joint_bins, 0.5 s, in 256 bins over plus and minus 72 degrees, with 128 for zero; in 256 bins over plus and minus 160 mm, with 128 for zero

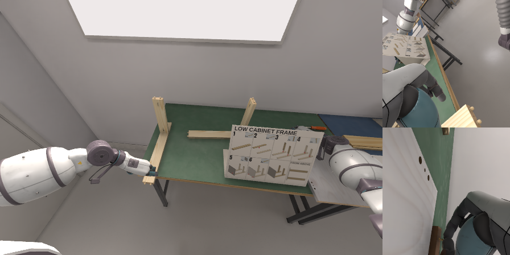R joints 36 49 -21 50 127 -27 -144, 794 -721 840, 72 -42 -54, 57 81 13, 0, tips 24 48 134, 28 67 136, 9 55 81. L joints 33 73 -53 124 -96 43 116, 431 239 883, 26 -2 -96, 8 100 0, 48, tips 22 -11 153, 22 -105 155, 8 -54 93. Torso joints 557. Base. Head 2 46. Camera 125 3 1538, 69 3 -72, 4 -100 0

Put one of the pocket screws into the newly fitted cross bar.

129 134 121 134 129 131 136 0 128 127 129 128 128 128 128 127 131 128 128 128 128 128 128 128 103 128 128 128 128 128 128 128 128 128 128 128 128 128 128 128
